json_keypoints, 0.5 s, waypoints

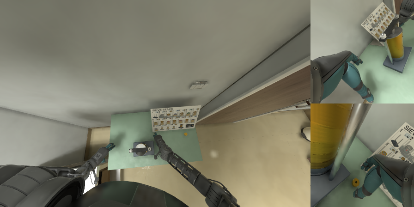R 245 3 845, -1 1 -100, 79 62 0, 74, tips 15 4 125, 24 91 125, 6 95 125, -10 40 66. L 70 321 1023, 0 0 -100, -99 17 0, 96, tips 15 12 123, 24 -104 125, 6 -106 126, -10 -40 66. Base. Head 14 69. Camera 214 14 1847, 35 9 -93, 25 -97 0
{"right": {"points": [245.6, 1.7, 965.4, 207.6, -26.5, 845.5, 281.6, 31.8, 845.3], "thumb": [15.0, 3.8, 124.7], "index": [23.6, 90.8, 125.2], "middle": [6.1, 95.2, 125.1], "ring": [-9.9, 40.1, 65.5]}, "left": {"points": [69.5, 320.5, 1142.8, 12.6, 330.4, 1022.7, 127.0, 311.0, 1022.9], "thumb": [14.7, 11.9, 123.1], "index": [23.8, -103.6, 125.0], "middle": [6.4, -106.4, 125.5], "ring": [-10.2, -40.1, 66.2]}, "base": [0.0, 0.0, 0.000], "head": [0.248, 1.200]}

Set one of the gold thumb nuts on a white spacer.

{"right": {"points": [245.7, 1.6, 961.0, 218.9, -17.7, 841.1, 270.4, 22.8, 840.9], "thumb": [15.0, 15.8, 124.7], "index": [23.6, 74.3, 125.3], "middle": [6.1, 78.2, 125.2], "ring": [-9.9, 40.1, 65.6]}, "left": {"points": [69.5, 320.5, 1142.8, 12.6, 330.3, 1022.7, 127.0, 310.9, 1022.9], "thumb": [14.8, 11.8, 123.3], "index": [23.6, -106.2, 124.0], "middle": [6.3, -106.6, 125.5], "ring": [-10.2, -40.2, 65.9]}, "base": [0.0, 0.2, 0.000]}
